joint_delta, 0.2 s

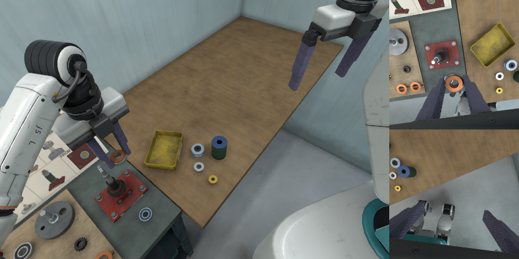R joints 151 27 -122 86 -39 97 -133, 410 -161 317, 0 0 -100, 0 -100 0, 128. L joints 134 62 -109 96 -68 108 -116, 416 366 232, 0 1 -100, 50 -87 -1, 39. Torso joints 306. Base. Camera 95 249 658, 61 -16 -78, -31 -95 -6

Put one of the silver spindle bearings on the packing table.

R500501500502500499500500 L502478495565535460581490 B500500500
